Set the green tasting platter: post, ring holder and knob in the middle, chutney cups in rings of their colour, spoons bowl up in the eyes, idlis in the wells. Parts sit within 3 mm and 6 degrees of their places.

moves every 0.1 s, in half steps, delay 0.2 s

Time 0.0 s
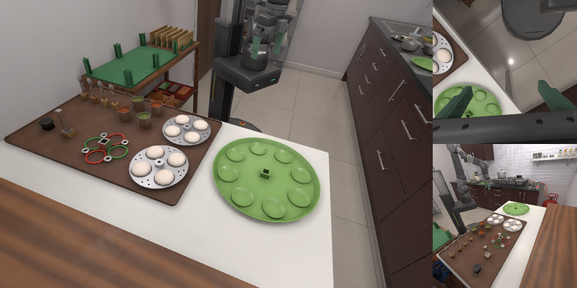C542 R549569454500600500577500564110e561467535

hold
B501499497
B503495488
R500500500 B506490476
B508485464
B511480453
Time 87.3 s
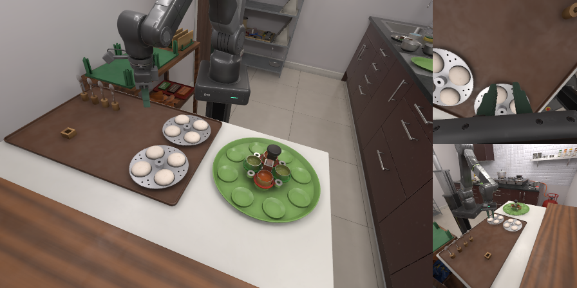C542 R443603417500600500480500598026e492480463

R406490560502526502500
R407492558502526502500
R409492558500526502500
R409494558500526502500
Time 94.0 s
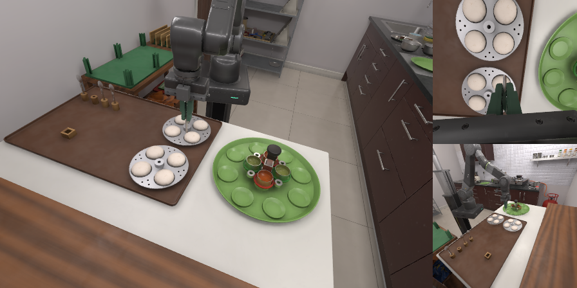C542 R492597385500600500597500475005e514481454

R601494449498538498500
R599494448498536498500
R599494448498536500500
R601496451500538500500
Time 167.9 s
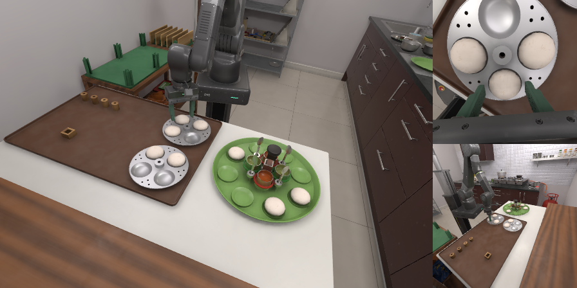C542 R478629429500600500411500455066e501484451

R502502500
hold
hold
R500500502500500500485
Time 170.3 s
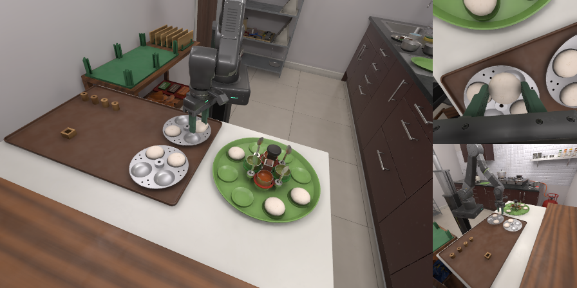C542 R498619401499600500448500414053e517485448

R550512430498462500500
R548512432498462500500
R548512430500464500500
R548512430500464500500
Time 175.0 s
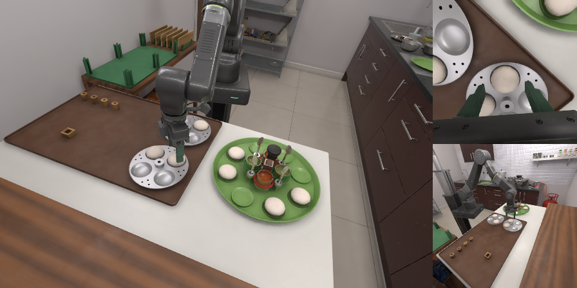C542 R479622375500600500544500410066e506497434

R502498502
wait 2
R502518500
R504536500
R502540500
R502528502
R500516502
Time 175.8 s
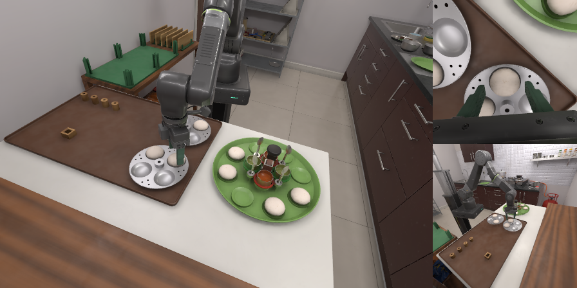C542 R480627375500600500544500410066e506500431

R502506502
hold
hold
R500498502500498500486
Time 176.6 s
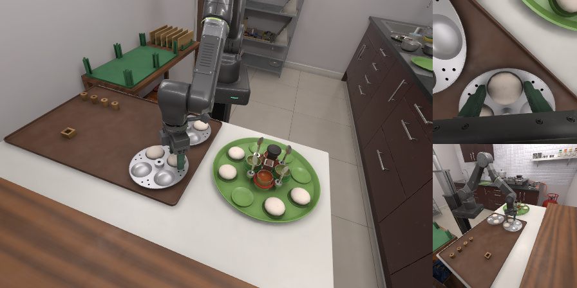C542 R480631375500600500545500411055e506501430

hold
R500478500
R504456498
R523440488500494500500
R546440476500486500500
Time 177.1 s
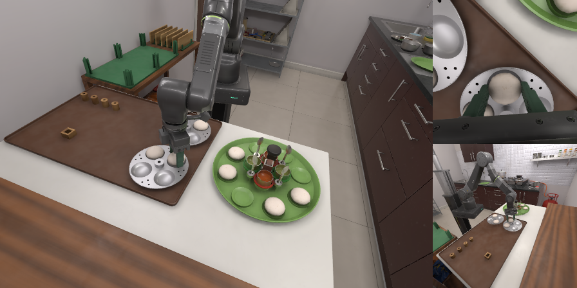C542 R480626375500600500545500411053e506499432

R572458458500482500500
R589480448500480500500
R595500442500480500500
R597510444500480500500
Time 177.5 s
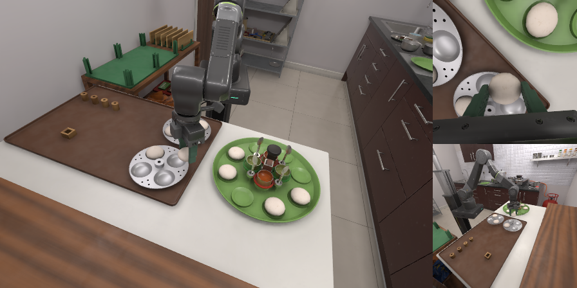C542 R494617367500600500555500417053e515497433

R597514444500480500500
R597516446500480500500
R595522448498480498500
R590526454498482498500
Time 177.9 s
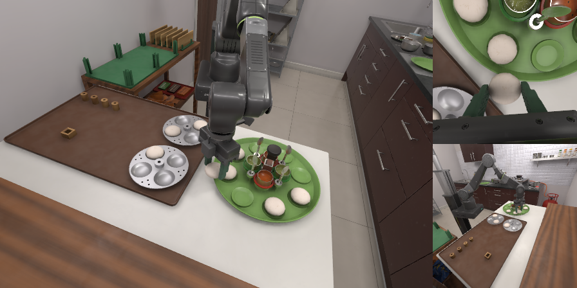C542 R515620355499600501567501426053e526504427

R571530464498486500500
R548532478500490500500
R523532490500494498500
R506530499
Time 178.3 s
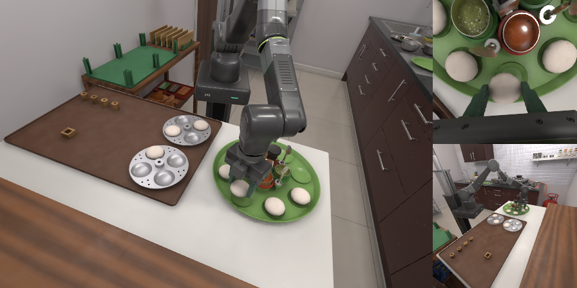C542 R531627347499600501575501434053e535513421

R500518502498500500500
hold
hold
hold
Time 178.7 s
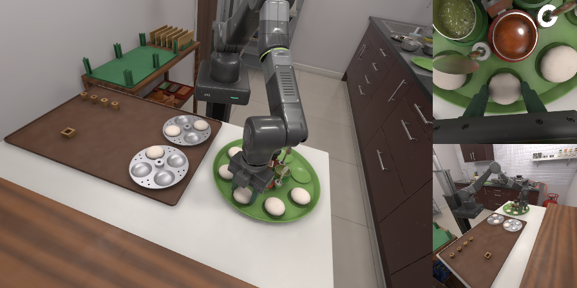C542 R532631346500600500576500435053e535516419

hold
hold
R498500502
hold
hold
R498500502500500500513
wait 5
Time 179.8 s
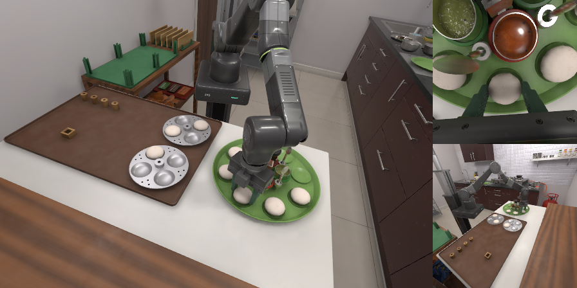C542 R532632346500600500576500434066e535516419

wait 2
R500476500
R496454502500498500500
R479440512500484500500
R460442523500472500500
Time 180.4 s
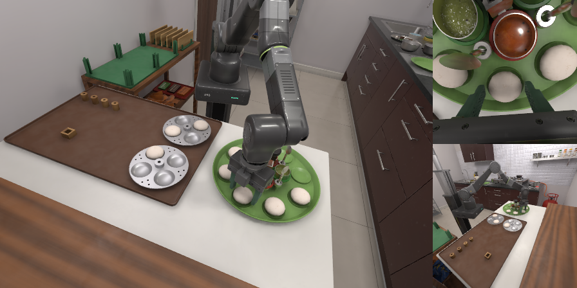C542 R531627346500600500576500435066e535513421

R439454533500464500500
R424472542500462500500
R418488545500462500500
R418498545500462500500
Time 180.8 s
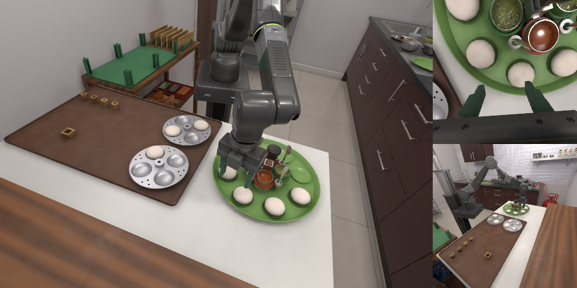C542 R519618352500600500590500455066e528504427

R416504543500462500500
R416506545500462500500
R418506545500462500500
R418506545500462502500
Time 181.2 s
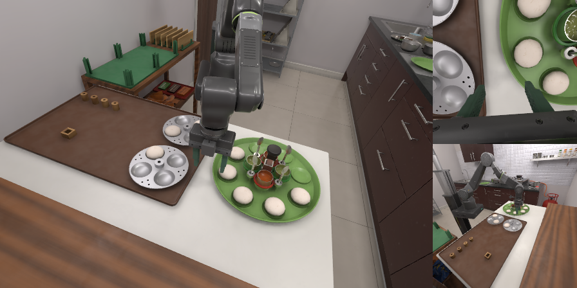C542 R501618361501600500598499483066e518500430

R418506545502462502500
R418506545500462500500
R418506543500462500500
R418506545500462502500
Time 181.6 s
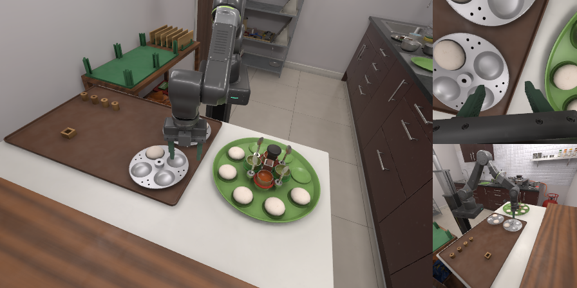C542 R483620371501600500599499511066e508498433

R422506541500464502500
R428506540500466500500
R445506529500474500500
R464504521500484502500
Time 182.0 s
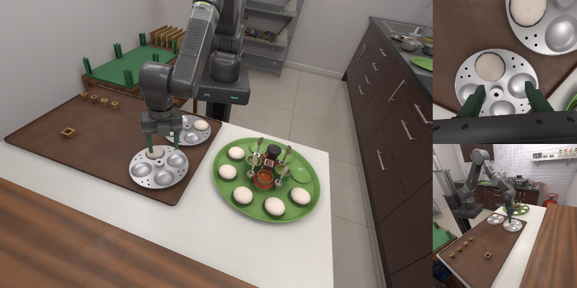C542 R466622379501600500593500538066e499497436

R485500511500492502500
hold
hold
hold
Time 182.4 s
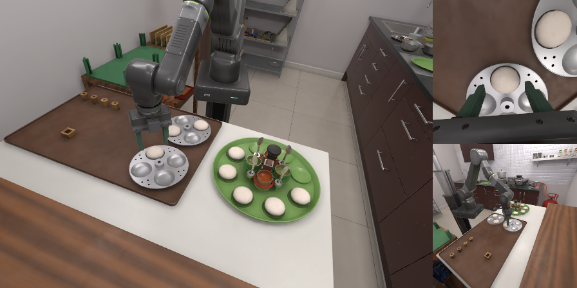C542 R461622382500600500589500545066e496497437

hold
hold
hold
R504498502
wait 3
R500518502
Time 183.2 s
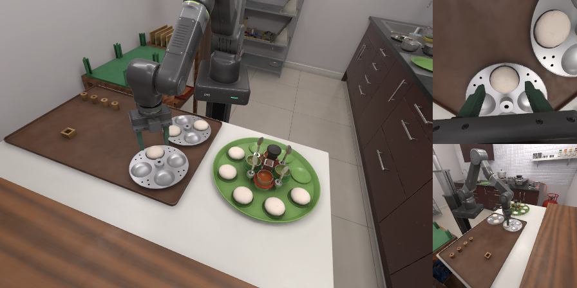C542 R462622382500600500590500545066e496497437

R500536502
R502538502
R502528500
R502516502
R502506502500500500500
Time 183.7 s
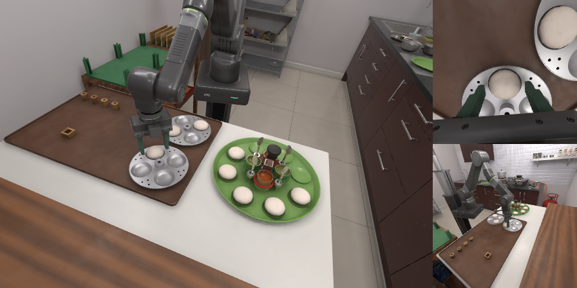C542 R462629382500600500590500544066e495501433

hold
R500500500500500500485
hold
hold
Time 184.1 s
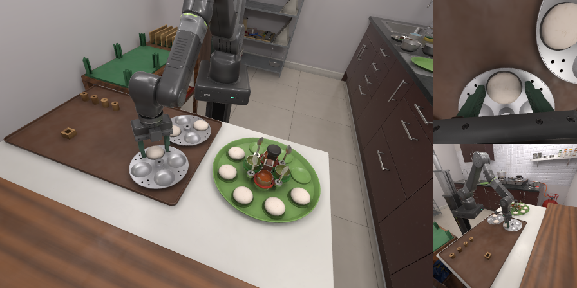C542 R462631382500600500590500545066e495502432

R502498502
hold
hold
hold
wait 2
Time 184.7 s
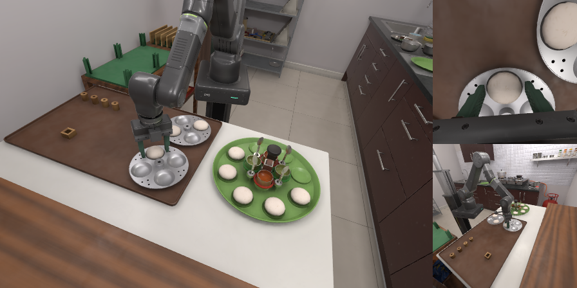C542 R462631382500600500590500544055e495502432

hold
R502478502
R504456502500498500500
R520442506500492500500
R541444512500486500500
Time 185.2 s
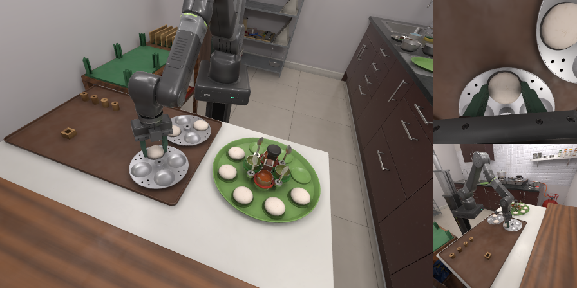C542 R462628382500600500589500545053e496499435

R571456518500480500500
R596470524500476500500
R608482527500474500500
R610490528500474500500
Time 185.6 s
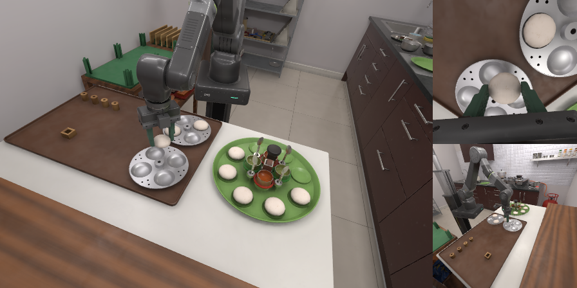C542 R473618385500600500584500555053e504491442

R608496527500474500500
R610500528500474500500
R610502528500474500500
R608504527500474498500
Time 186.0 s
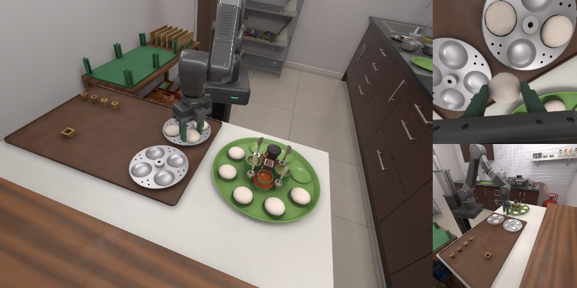C542 R496616390500600500571501570053e517485447

R608506527500474498500
R608508525500474498500
R610508526500474500500
R608508524500474500500
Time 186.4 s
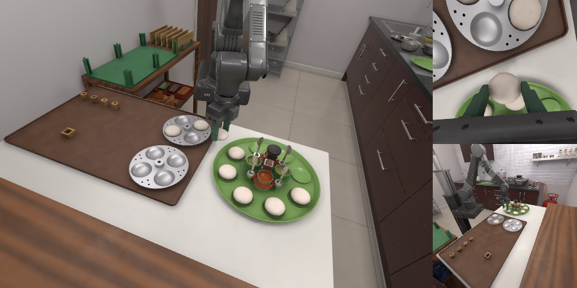C542 R520617396500600500556500583053e530484450

R609506520500474498500
R609506514500474498500
R610508502500474498500
R609508491500474498500
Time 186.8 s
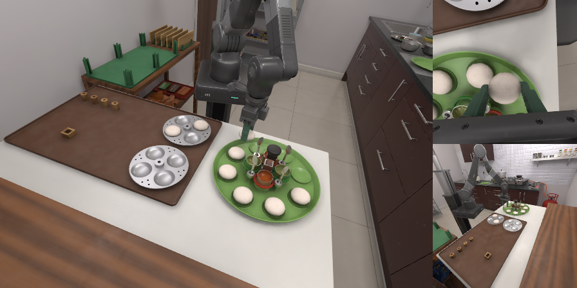C542 R543619401500600500539500592053e542484453

R607508475500474498500
R600510461500474500500
R586512439500474500500
R571512422500474498500
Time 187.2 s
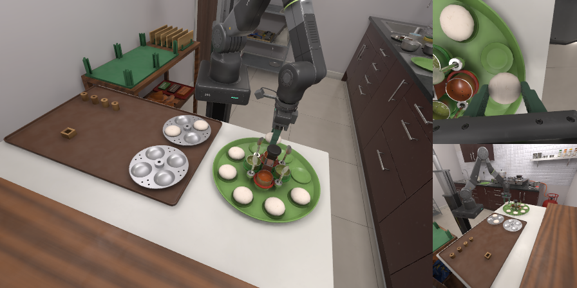C542 R567621398500600500520500598053e555490451

R550514408500474498500
R532514406500476498500
R517518423498482498500
R507522448498488500500
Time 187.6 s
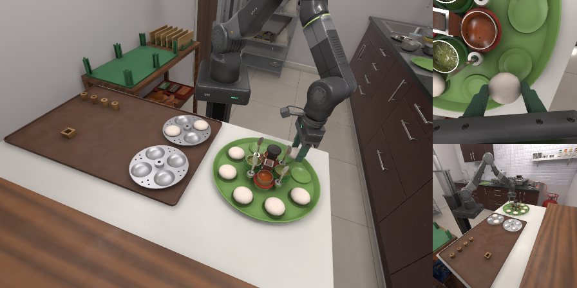C542 R581625380499600501501499600053e562502441

R500526474498494500500
R499526492
R498516502
hold
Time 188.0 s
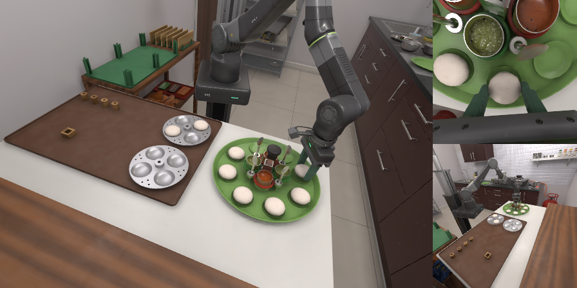C542 R583630370500600500493500600053e563509435

hold
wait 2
R496498502
hold
hold
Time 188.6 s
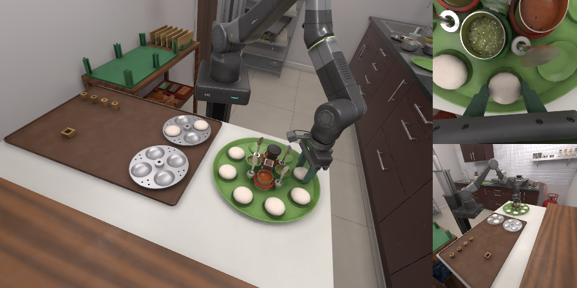C542 R583632370500600500493500600053e563509435

hold
R500498502500498500513
hold
R498498502500500500500
hold
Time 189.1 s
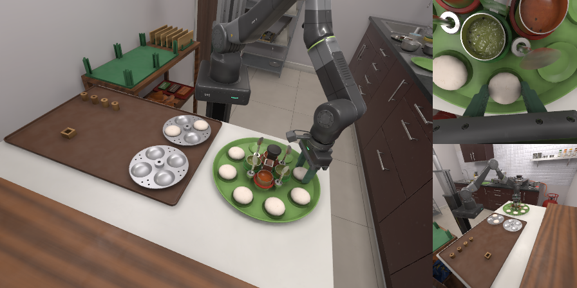C542 R582632370500600500492500600053e563509435

hold
hold
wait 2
R500478502
R497456506
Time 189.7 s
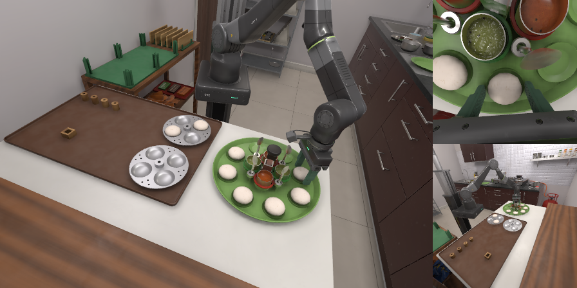C542 R582632370500600500493500600066e563509435

R494440528500496500500
R486438551500494500500
R475450578500492500500
R462468595500490500500
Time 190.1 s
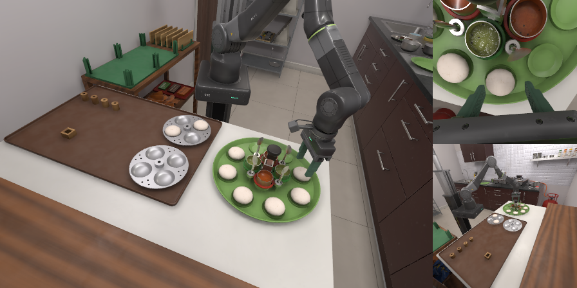C542 R581621376500600500490500600066e560500442

R445484596500490500500
R430492586500490500500
R412498569502490500500
R399502549502492500500
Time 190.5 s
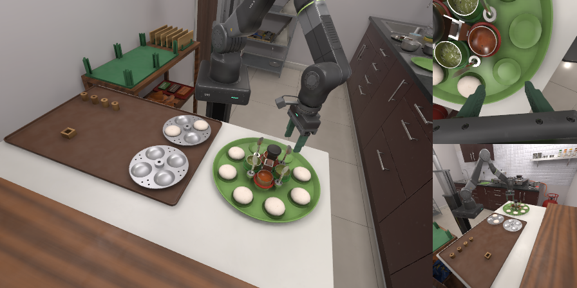C542 R570616395500600499483501599066e553488454

R391506533500492500500
R389506524500490500500
R388506518500490500500
R386504516500490502500
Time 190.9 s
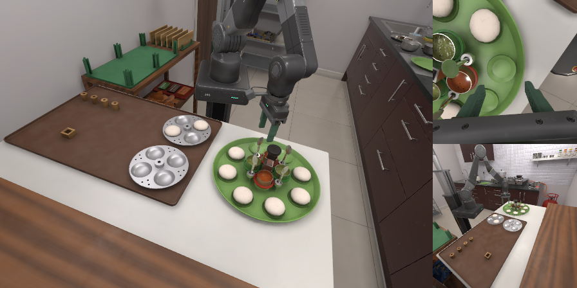C542 R547618403501600500476500597066e542483456

R386504514500490502500
R386504514500490502500
R386504514500492500500
R386504514500492500500
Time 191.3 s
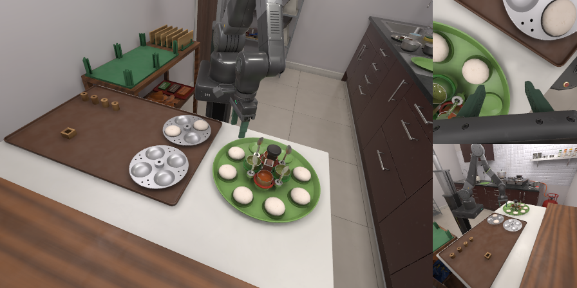C542 R523619406500600500469500595066e530481454

R387504512500490502500
R389506512500490502500
R389508512500490502500
R389508512500490502500
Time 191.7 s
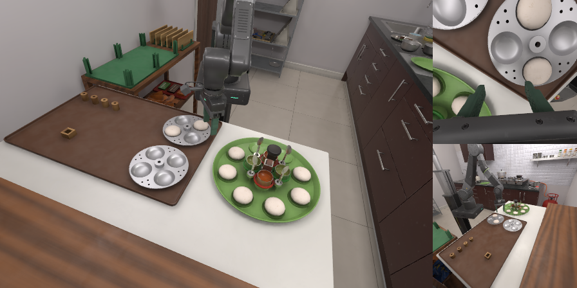C542 R499620408501600500463501593066e517482452

R397506511500492502500
R411504510500494502500
R435502508500494502500
R457502506
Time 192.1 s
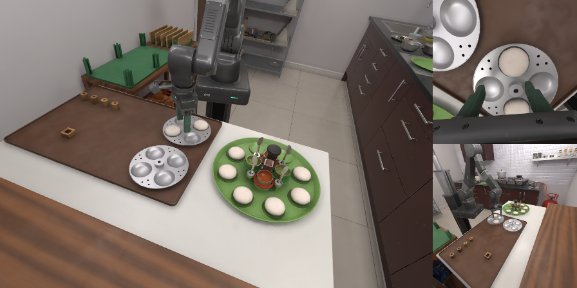C542 R477622410501600500457501590066e504484451

R480500502
hold
hold
hold
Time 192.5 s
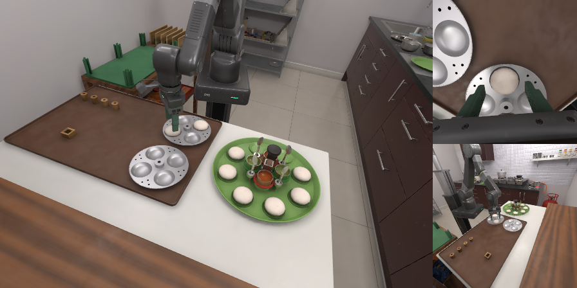C542 R471622411500600500456500590066e500485450

hold
hold
R504500502
hold
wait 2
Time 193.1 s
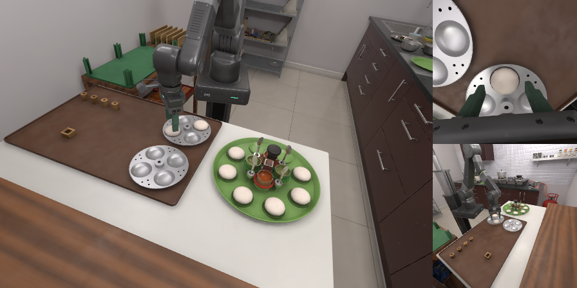C542 R471622411500600500456500590066e501485450

R502518502
R504536502
R502538502
R502528502
R502516502
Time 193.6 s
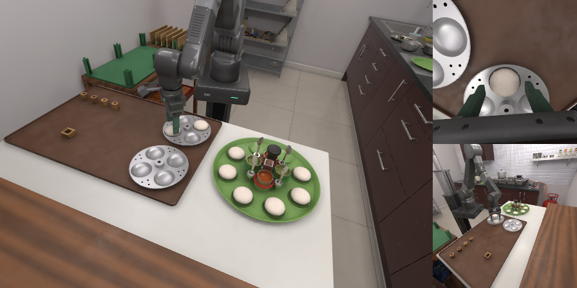C542 R472627411500600500456500590066e500488446

R502506502
R500502502
hold
hold
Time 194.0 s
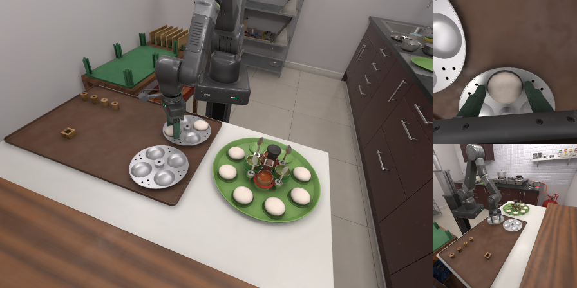C542 R472630411500600500456500590066e499490444

R502498500500498500486
hold
R502498502500500500500
hold
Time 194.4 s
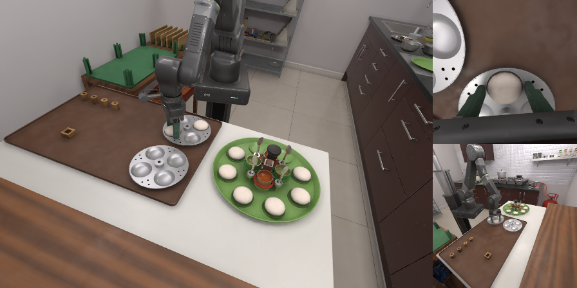C542 R472631411500600500455500589066e499490444

hold
hold
hold
hold
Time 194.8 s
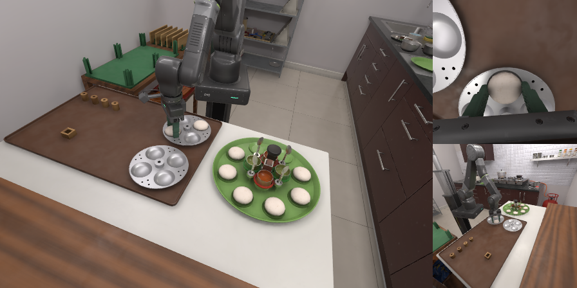C542 R472631411500600500455500589053e499490444

R500478502
R504456500500498500500
R524440498500488500500
R549440496500478500500
R577454491500472500500
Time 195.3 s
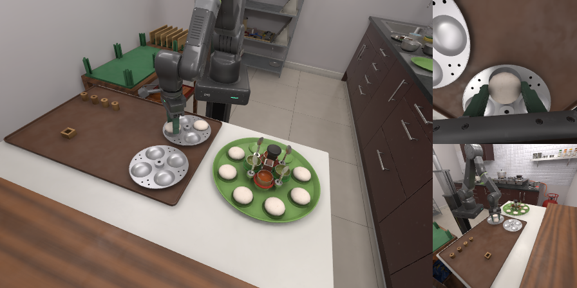C542 R474623411500600500452500588053e502485450

R597474488500468500500
R608492487500466500500
R610502487500468500500
R610508487500468500500
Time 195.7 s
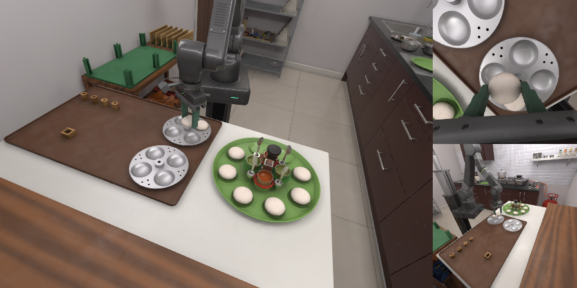C542 R493617408500600500433500575053e514481455

R610510487500468498500
R610510487500466498500
R608512485500466498500
R608512485498468498500
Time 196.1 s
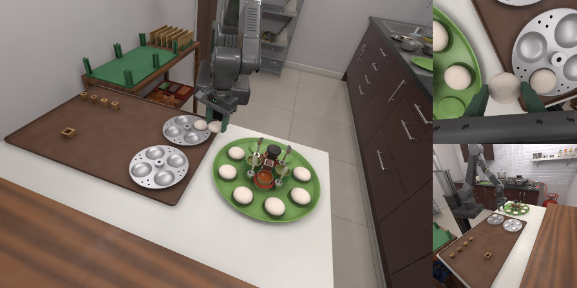C542 R516619406499600500417499556053e526481453

R608516485498468498500
R604520483500468500500
R596526480500470500500
R574532484500476498500
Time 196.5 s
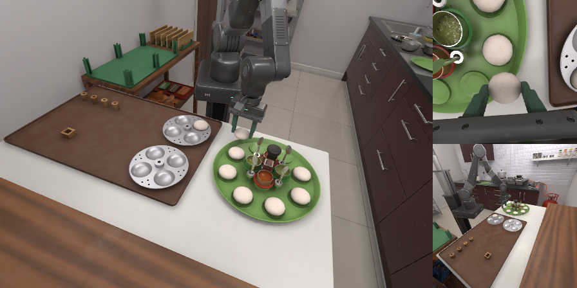C542 R542623402499600500405499532053e539485451

R547534490500484498500
R521532494498492498500
R506528499
R500516502
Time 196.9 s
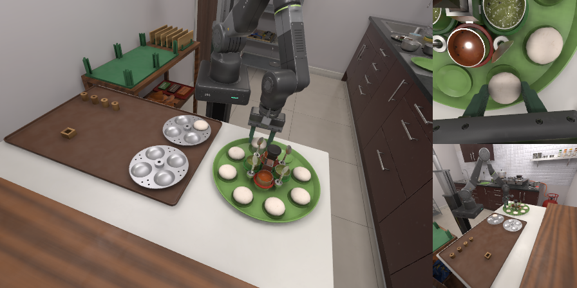C542 R551629400499600500403499522053e547491446

R498504502
hold
hold
hold
